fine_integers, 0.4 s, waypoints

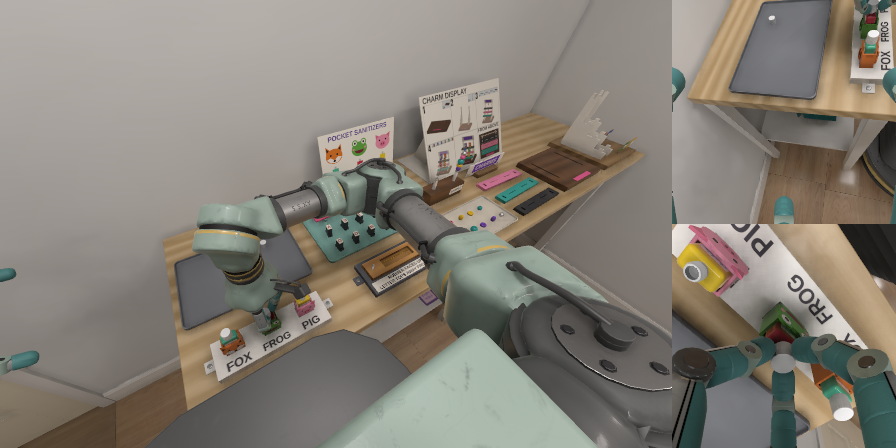R 363 -34 90, 0 0 -100, -30 95 0, 15, tips 0 -16 146, 13 7 146, -14 8 146. L 450 284 213, 28 -77 -57, -86 -47 21, 142, tips 0 82 147, 71 -41 147, -71 -41 147. Base. Camera 94 -39 578, 60 -36 -72, -51 -86 0
36336,-3448,9036,-4727,31057,-40,1545,0,-1597,14611,1326,729,14610,-1419,758,14606,44989,28381,21336,20713,-10812,9012,14210,0,8201,14657,7108,-4102,14654,-7109,-4104,14653,0,0,0

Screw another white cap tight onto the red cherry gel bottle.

36399,-3397,9160,-19116,24865,33,2278,0,-1975,14605,1626,929,14610,-1719,958,14606,45023,28402,21376,20719,-10810,9004,14210,0,8202,14656,7111,-4104,14652,-7110,-4105,14652,-16,-1,-1
